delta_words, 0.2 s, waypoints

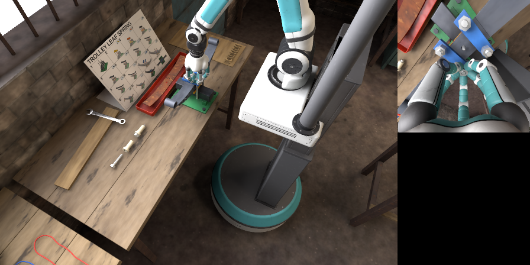R -11 901 852, 0 100 0, 81 0 -59, 13, tips 0 -14 146, 14 -4 146, 8 12 146, -9 12 145, -14 -4 146. Base. Camera 1923, 0 85 53, 100 0 0

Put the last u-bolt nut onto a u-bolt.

R right 1 down 2 cw 16 close 13t500508496i487507492m491487491r509491493l513505492 B500500500
